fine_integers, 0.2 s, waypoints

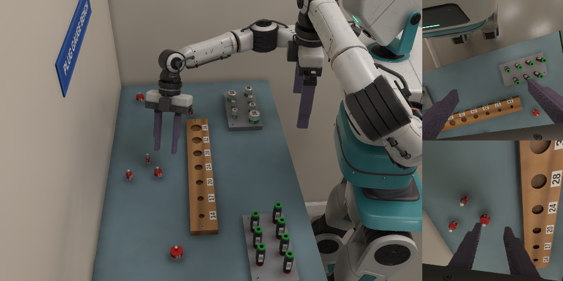R 635 -3 93, 7 39 -92, -98 18 0, 42. L 278 126 362, 0 0 -100, 0 100 0, 128. Base. Camera 416 1013 991, 6 -76 -65, -100 -8 0
63492,-294,9313,-17971,21606,3729,4154,27782,12583,36217,-3,-31409,18,12800,0,0,0

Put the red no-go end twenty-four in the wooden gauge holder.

64510,935,8274,-15988,22478,3588,4154,27785,12589,36214,-3,-31407,18,12800,-1,0,0
